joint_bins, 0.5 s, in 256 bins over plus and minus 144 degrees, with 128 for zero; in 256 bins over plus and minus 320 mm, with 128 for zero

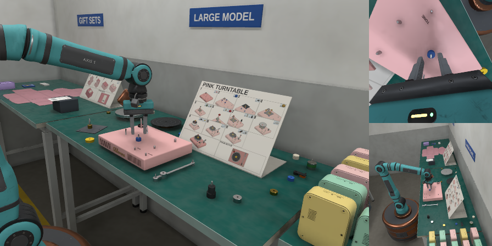R joints -37 -13 119 0 74 -67, 425 274 94, 0 0 -100, -97 -23 0, 36. Base. Camera 579 -756 460, 2 95 -30, 100 -1 3

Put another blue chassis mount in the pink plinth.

137 132 121 128 131 111 110 128 128 128
